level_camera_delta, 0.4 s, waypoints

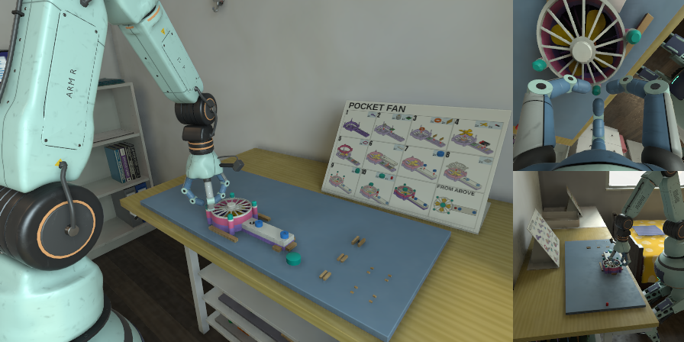R -147 373 719, 0 100 0, -69 0 -72, 25, tips 0 -21 132, 17 11 132, -17 10 132. Base. Camera 441, -2 37 93, 100 6 0

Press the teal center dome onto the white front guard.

R569486443500560500517t500492501i508504500m493505500 B500500500
